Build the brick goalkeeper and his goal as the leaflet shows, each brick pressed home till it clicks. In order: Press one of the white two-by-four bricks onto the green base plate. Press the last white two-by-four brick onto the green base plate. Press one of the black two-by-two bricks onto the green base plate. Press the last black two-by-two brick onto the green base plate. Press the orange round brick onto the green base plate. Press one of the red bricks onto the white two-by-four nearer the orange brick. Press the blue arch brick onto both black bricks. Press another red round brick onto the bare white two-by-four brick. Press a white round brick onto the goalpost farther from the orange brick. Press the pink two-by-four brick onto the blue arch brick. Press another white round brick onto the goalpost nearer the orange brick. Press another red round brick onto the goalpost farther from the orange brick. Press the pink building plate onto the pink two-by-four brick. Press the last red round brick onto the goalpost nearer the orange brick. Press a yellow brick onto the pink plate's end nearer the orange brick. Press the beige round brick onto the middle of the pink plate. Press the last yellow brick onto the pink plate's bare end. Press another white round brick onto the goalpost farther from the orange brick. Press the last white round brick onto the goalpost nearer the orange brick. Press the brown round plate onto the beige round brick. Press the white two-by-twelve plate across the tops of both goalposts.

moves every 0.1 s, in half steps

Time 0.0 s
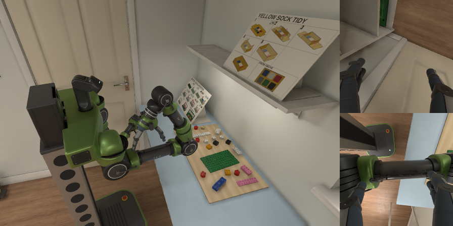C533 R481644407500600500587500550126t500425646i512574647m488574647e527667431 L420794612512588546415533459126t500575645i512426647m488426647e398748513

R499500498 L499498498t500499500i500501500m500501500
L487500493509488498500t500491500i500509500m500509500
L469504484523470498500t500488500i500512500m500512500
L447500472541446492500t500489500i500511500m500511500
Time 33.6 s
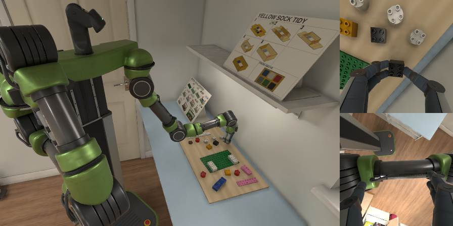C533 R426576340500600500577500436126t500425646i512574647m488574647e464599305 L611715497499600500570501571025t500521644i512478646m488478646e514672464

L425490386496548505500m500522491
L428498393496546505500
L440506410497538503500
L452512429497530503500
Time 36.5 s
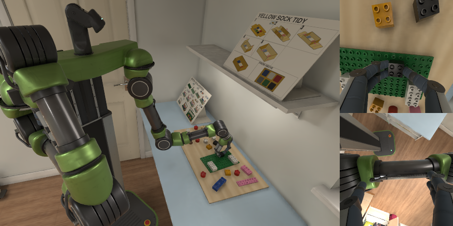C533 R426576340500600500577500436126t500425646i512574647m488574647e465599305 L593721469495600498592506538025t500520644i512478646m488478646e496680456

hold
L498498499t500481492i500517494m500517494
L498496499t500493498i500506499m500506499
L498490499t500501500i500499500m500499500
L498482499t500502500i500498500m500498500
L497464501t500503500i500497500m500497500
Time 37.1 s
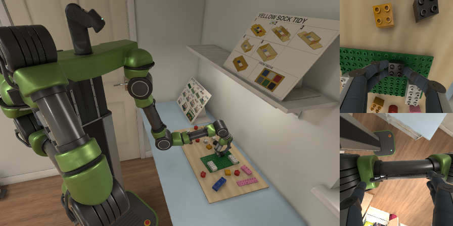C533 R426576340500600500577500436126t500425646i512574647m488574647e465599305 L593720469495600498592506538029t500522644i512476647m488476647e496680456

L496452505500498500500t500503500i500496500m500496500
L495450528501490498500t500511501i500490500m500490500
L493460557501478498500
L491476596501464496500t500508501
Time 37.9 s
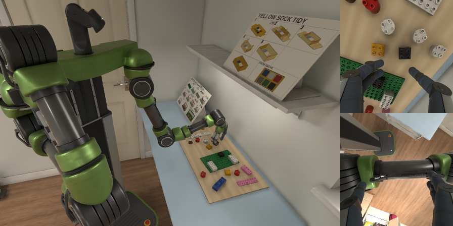C533 R426576340500600500577500436126t500425646i512574647m488574647e465599305 L592712494499600499576501565053t500535646i512466647m488466647e498679462

L495526547503484499500
L497518522503492499500
hold
hold
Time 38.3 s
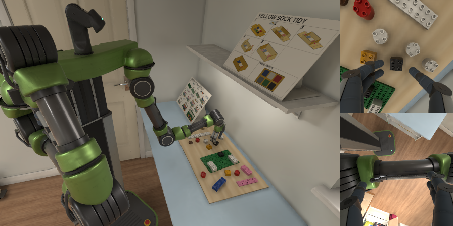C533 R426576340500600500577500436126t500425646i512574647m488574647e465599305 L591716500500600500571500570054t500536646i512465647m488465647e498679463

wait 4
L496498499
hold
hold
L498496499
hold
hold
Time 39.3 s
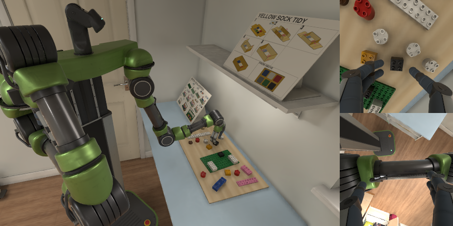C533 R426576340500600500577500436126t500425646i512574647m488574647e465599305 L591716500500600500571500570054t500536646i512465647m488465647e498679463

L498512499t500495500i500505500m500505500
L500524500
L498532499t500495500i500505500m500505500
L497526501t500495500i500505500m500505500
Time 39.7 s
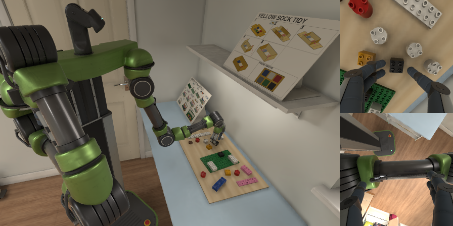C533 R426576340500600500577500436126t500425646i512574647m488574647e465599305 L591719500500600500571500570045t500532646i512469647m488470647e498679463

L497516501t500495500i500505500m500505500
Lt500495500i500505500m500505500
Lt500495500i500505500m500505500
L498498499t500495500i500505500m500505500
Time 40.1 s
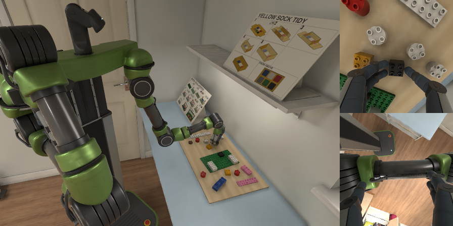C533 R426576340500600500577500436126t500425646i512574647m488574647e465599305 L591722500500600500571500570035t500526646i512474647m488475647e497679463

Lt500495500i500505500m500505500
L498496499t500499500i500505500m500505500
L497480497t500494498i500505499m500505499
L495464490500502500500t500483493i500512495m500512495
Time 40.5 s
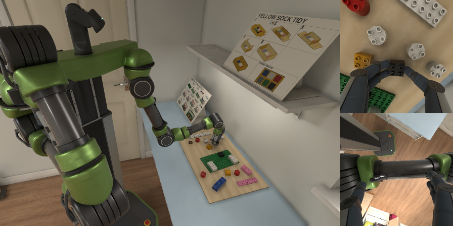C533 R426576340500600500577500436126t500425646i512574647m488574647e465599305 L591721500500600500571500570028t500524646i512478647m488479647e497679463

L486450466498510499500t500473487i500519492m500519492
L475450437497520501500t500472486i500521491m500521491
L463456403497530503500t500473488i500522492
L456464382498536506500t500475489i500523491m500523491
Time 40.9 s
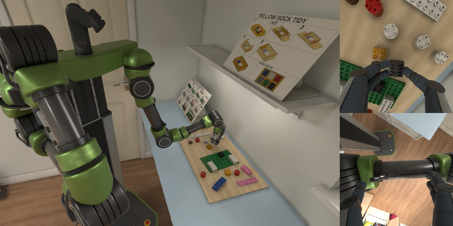C533 R426576340500600500577500436126t500425646i512574647m488574647e465599305 L589714493499600499576501565025t500520644i512478646m488478646e494681460

L454478373496538505500
L456492380496538505500
L464512399497532503500
L471526423497524503500
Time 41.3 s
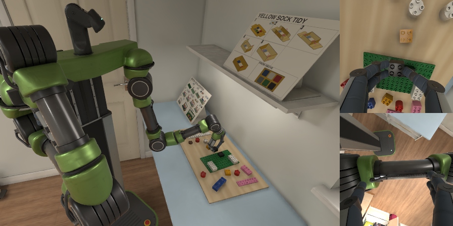C533 R426576340500600500577500436126t500425646i512574647m488574647e465599305 L581710471497600499589504546025t500521644i512478646m488478646e486683455

L482534454497514501500
L491534478
L496524492
hold
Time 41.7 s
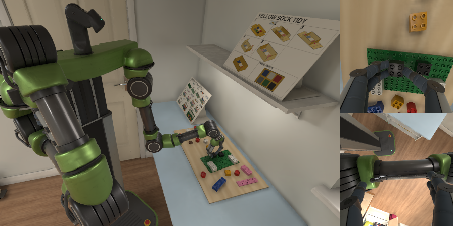C533 R426576340500600500577500436126t500425646i512574647m488574647e465599305 L579717463495600498592505538025t500521644i512478646m488478646e482684454

hold
hold
L497504501499502502500
L497508503
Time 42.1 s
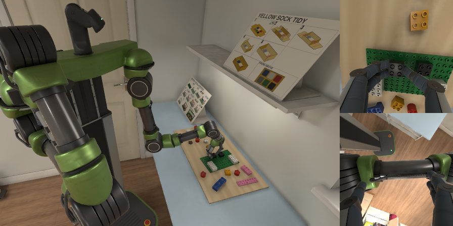C533 R426576340500600500577500436126t500425646i512574647m488574647e465599305 L579717463495600498592505538025t500521644i512478646m488478646e482684454

L497510503
L497508503
L497508501
L498508499
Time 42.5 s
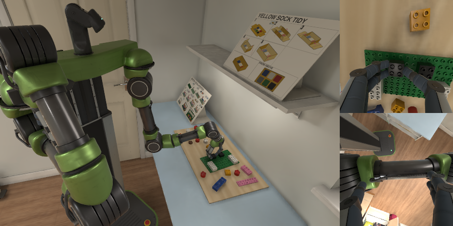C533 R426576340500600500577500436126t500425646i512574647m488574647e465599305 L578719463494600498593506537025t500521644i512478646m488478646e481684454

L498512499
L498516499
L497520501
L497524501
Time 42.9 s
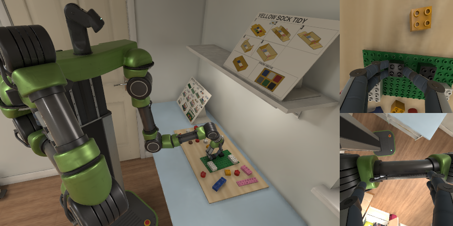C533 R426576340500600500577500436126t500425646i512574647m488574647e465599305 L578721463495600498593505537025t500520644i512478646m488478646e481684454

hold
L498518499
L498508499
L497500501
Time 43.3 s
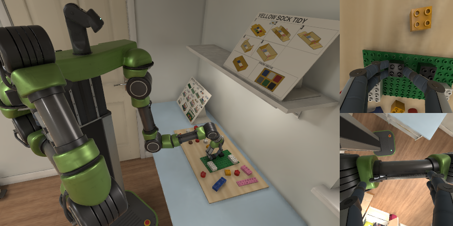C533 R426576340500600500577500436126t500425646i512574647m488574647e465599305 L578721463495600498593505538025t500520644i512478646m488478646e481684454

L497498501
hold
hold
hold
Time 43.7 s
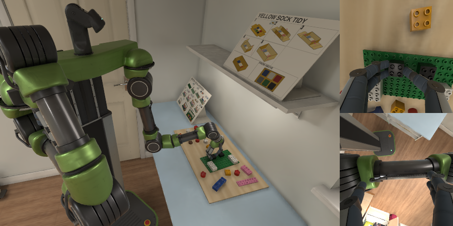C533 R426576340500600500577500436126t500425646i512574647m488574647e465599305 L579720463495600498593506537025t500521644i512478646m488478646e481684454

L498498499t500486495i500511496m500511496
L498496499t500499500i500500501m500500501
L498490499t500501500i500499500m500499500
L497482501t500503500i500498500m500498500
L497464501t500503499i500497499m500497499
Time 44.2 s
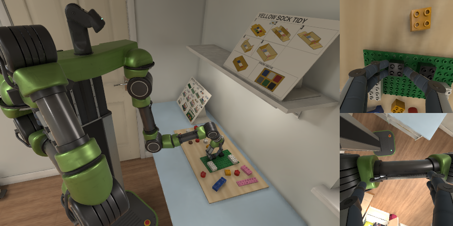C533 R426576340500600500577500436126t500425646i512574647m488574647e465599305 L578720463494600498592506538029t500523644i512476647m488476647e481684454

L494448506500498500500t500508500i500492499m500492499
L477442524500490500500t500511501i500490500m500490500
L454448548501480498500
L425464578501466498500t500506501
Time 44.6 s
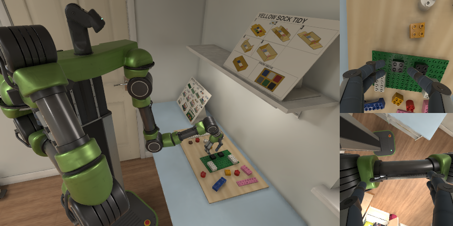C533 R426576340500600500577500436126t500425646i512574647m488574647e465599305 L575710467495600498590505542049t500533645i512467646m488467646e481684455

L402476602501456498500m500498500
L389490617503450499500
L383498621503448497500
L383508621503446497500
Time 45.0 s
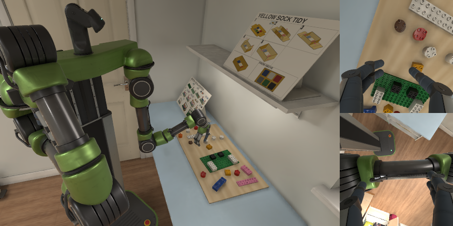C533 R426576340500600500577500436126t500425646i512574647m488574647e465599305 L558708486498600497575504566053t500536645i512466646m488466646e469685454

L383514621504446499500
L388518620504448499500
L394520614504450499500
L405522599504456499500
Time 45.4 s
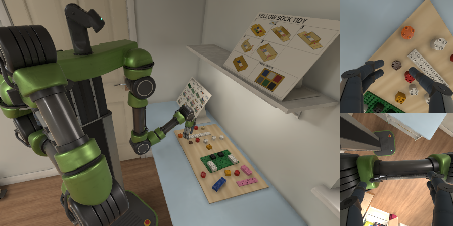C533 R426576340500600500577500436126t500425646i512574647m488574647e465599305 L538710506500600498551502586053t500536645i512466646m488465646e461684449

L422524581504464501500
L445526557504476501500
L466526539504484501500
L481518519
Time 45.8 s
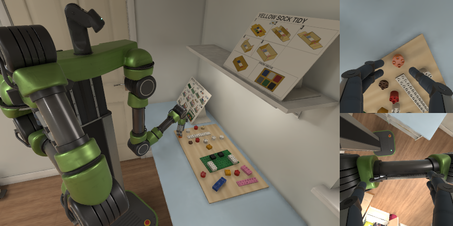C533 R426576340500600500577500436126t500425646i512574647m488574647e465599305 L527715518500600500535500594053t500536645i512466646m488465646e460684447

hold
L497502501500500500500
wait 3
L497498501
L497506501t500495500i500505500m500505500
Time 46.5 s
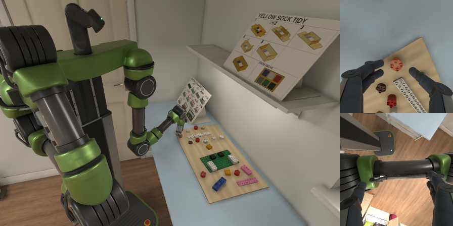C533 R426576340500600500577500436126t500425646i512574647m488574647e465599305 L527716519500600500534500594053t500536645i512466646m488465646e460684446

L497520501
L498530499t500495500i500505500m500505500
L498532499t500495500i500505500m500505500
L498524499t500495500i500505500m500505500
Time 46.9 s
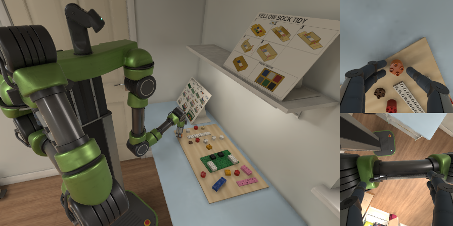C533 R426576340500600500577500436126t500425646i512574647m488574647e465599305 L527721519500600500534500594040t500529645i512472647m488472647e459684445

L499514502t500495500i500505500m500505500
Lt500495500i500505500m500505500
Lt500495500i500505500m500505500
Lt500495500i500505500m500505500
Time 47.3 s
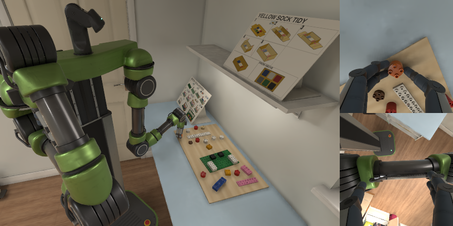C533 R426576340500600500577500436126t500425646i512574647m488574647e465599305 L527722519500600500534500594030t500524645i512477647m488477647e459684445

Lt500495500i500505500m500505500
L498490499t500501500i500502500m500505500
L501476496t500490497i500507498m500507498
L511464480500502500500t500479491i500515494m500514494
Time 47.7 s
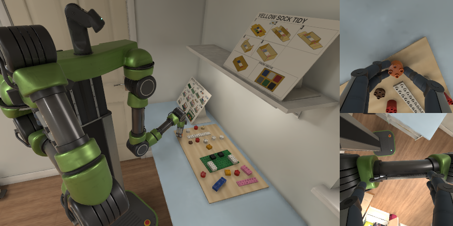C533 R426576340500600500577500436126t500425646i512574647m488574647e465599305 L527720518500600500534500594024t500521645i512480647m488480647e459684445

L525462456500506500500t500471486i500521491m500520491
L544466426497512501500m500521491
L562474398497516501500i500522491m500522491
L574480381496520501500t500475488
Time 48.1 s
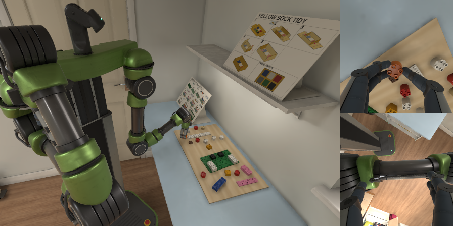C533 R426576340500600500577500436126t500425646i512574647m488574647e465599305 L535714505499600500541501591022t500519644i512480646m488480646e458684447

L577488372496520501500
L578492370496520501500
L578498368496520501500
L576500374496520501500
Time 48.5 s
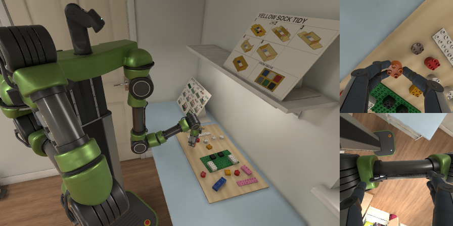C533 R426576340500600500577500436126t500425646i512574647m488574647e465599305 L549713482498600498552502586022t500519644i512480646m488480646e460684452

L571504383496518501500
L562506398496516501500
L550508415496514501500
L535514440
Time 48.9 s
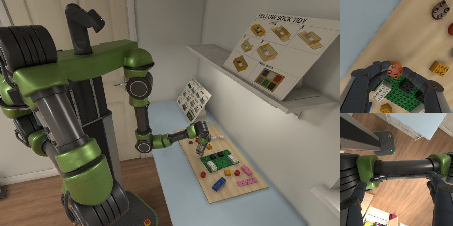C533 R426576340500600500577500436126t500425646i512574647m488574647e465599305 L560714465497600497560504580022t500519644i512480646m488480646e468685453

L520518465498506499500
L510520484
hold
hold
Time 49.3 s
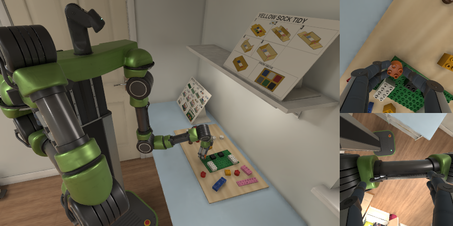C533 R426576340500600500577500436126t500425646i512574647m488574647e465599305 L562717461497600497561504579022t500519644i512480646m488480646e470685453

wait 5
L499498502
hold
hold
L497506501500502500500
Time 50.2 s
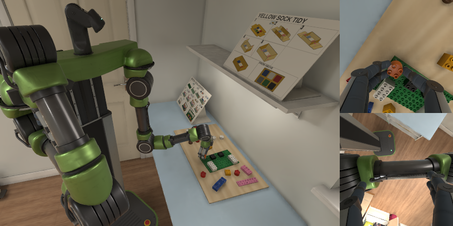C533 R426576340500600500577500436126t500425646i512574647m488574647e465599305 L562717461497600496561505579022t500519644i512480646m488480646e470685453

L497510503
L497512503
L499510502
L497508501
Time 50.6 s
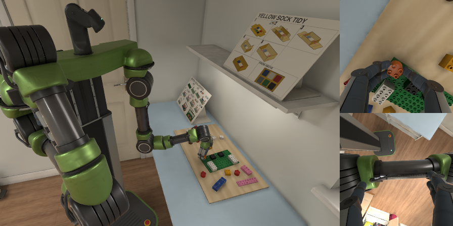C533 R426576340500600500577500436126t500425646i512574647m488574647e465599305 L562720462497600496562505579022t500519644i512480646m488480646e469685453

L497508501
L497512501
L498518499
L497522501t500476490i500523491m500523491
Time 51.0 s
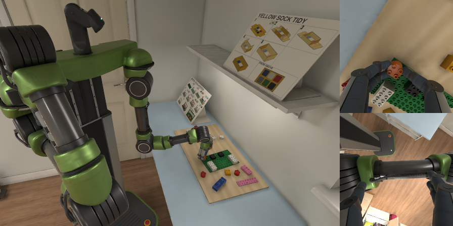C533 R426576340500600500577500436126t500425646i512574647m488574647e465599305 L562721462497600497562504579021t500519644i512480646m488480646e469685453

L497522501
L497522501
L498520499t500475488i500522492m500522492
L498510499
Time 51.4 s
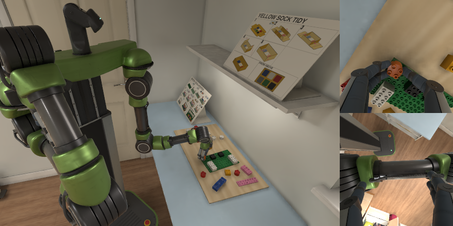C533 R425576340500600500577500436126t500425646i512574647m488574647e465599305 L562721462498600497562504579021t500519644i512480646m488480646e469685453

L497502501
L497500501
hold
hold
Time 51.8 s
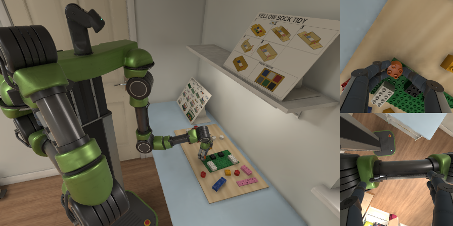C533 R426576340500600500577500436126t500425646i512574647m488574647e465599305 L562721462497600496562505579022t500519644i512480646m488480646e469685453

hold
L498500499t500487495i500511496m500511496
L498498499t500499500i500501500m500501500
L498492499t500501500i500499500m500499500
L497484501t500502500i500497500m500497500
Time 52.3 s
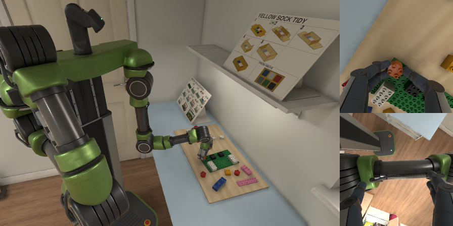C533 R426576340500600500577500436126t500425646i512574647m488574647e465599305 L562721462497600496562505579024t500520644i512479647m488479647e469685453

L498466499t500503500i500497500m500497500
L497452495t500508500i500491500m500492500
L493450470501502498500t500513501i500488500m500488500
L489460439
